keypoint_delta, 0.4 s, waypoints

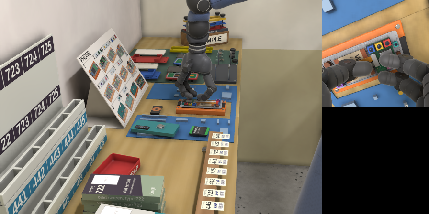R 103 619 1431, -3 100 2, -81 -3 58, 9, tips 0 -17 158, 15 15 160, -15 15 160. Camera 657, -1 41 91, 100 4 0

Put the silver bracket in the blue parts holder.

R502509502496500504503501498t500500500i500500500m500500500
